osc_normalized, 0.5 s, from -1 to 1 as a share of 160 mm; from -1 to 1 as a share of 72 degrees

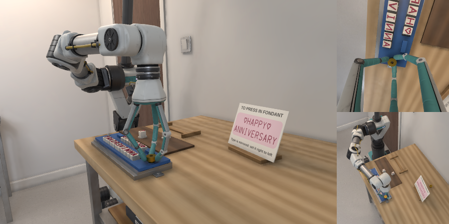R 782 -237 40, -1 -1 -100, 30 95 -1, 20, tips 0 -19 198, 16 -1 198, -9 11 197. Camera 1302 -501 268, -84 52 -19, 53 85 -4

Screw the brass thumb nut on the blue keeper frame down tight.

[0.008, -0.008, -0.001, 0.002, -0.001, -0.139, 0.60, 0.006, 0.000, -0.002, -0.011, 0.034, 0.005, -0.033, -0.033, 0.005]
